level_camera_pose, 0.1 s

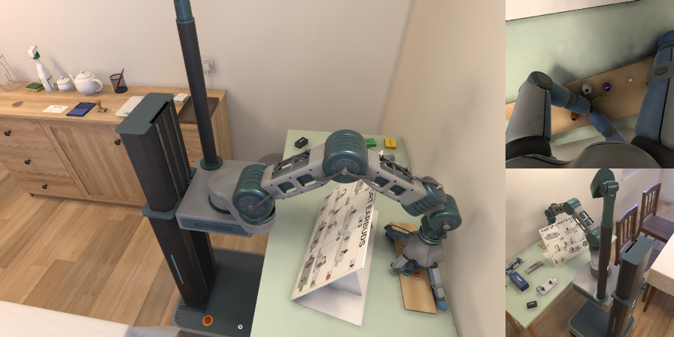R 433 869 499, 0 100 0, 96 0 26, 7, tips 0 -13 127, 123 0 139, 0 13 126, -124 0 139. Base. Camera 864, -3 66 75, 100 5 0
R608717375500600500596500526007t500500500i500500500m500500500r500500500 B500500500

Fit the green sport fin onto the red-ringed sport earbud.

Ri494500505m500499500r504500504
